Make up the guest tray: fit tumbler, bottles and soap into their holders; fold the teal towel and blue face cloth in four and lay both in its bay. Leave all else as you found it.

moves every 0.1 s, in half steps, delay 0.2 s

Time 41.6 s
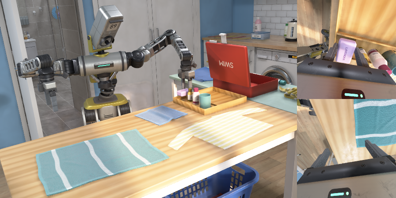C518 R379614589500600500550500414110e336577645 L552645707500600501550501414053e538567773

hold
hold
L501504499
L501510499
L500512500
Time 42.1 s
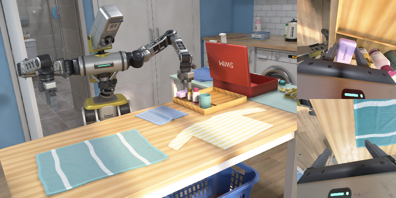C518 R379614589500600500550500414110e336577645 L552645707499600501550501414053e538567773

L501510501
L500510500
L500510500
L500510500
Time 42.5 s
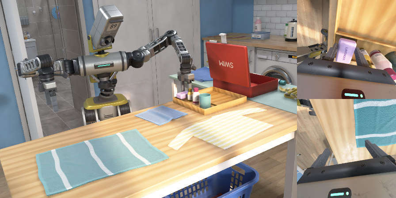C518 R379614589500600500550500414110e336577645 L552648707499600501550501414053e539567772

L500510500
L500510500
L500510500
L500510500
